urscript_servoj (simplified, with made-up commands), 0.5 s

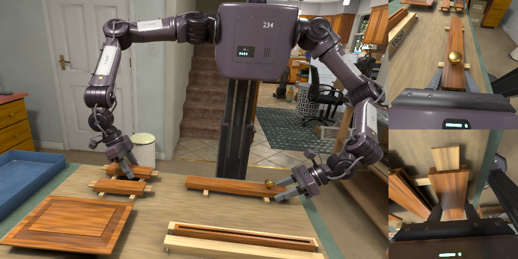R joints 60 80 -102 85 -43 27 10, 361 -410 43, 3 49 -87, -100 6 0, 49. L joints 26 43 -54 80 -56 17 7, 409 84 35, -6 -81 -58, -100 7 0, 49. Torso joints 850. Base. Camera 1075 -174 495, -93 -4 -36, -6 100 5
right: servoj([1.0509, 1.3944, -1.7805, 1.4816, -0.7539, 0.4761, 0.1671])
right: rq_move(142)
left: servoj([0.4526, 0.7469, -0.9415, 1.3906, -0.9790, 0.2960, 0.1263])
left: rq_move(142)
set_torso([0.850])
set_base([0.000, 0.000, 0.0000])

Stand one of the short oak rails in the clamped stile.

right: servoj([1.1701, 1.5145, -1.6663, 1.8124, -0.8929, 0.1915, 0.1410])
right: rq_move(165)
left: servoj([0.4537, 0.7453, -0.9415, 1.3862, -0.9799, 0.3002, 0.1258])
left: rq_move(165)
set_base([0.000, 0.000, 0.0002])
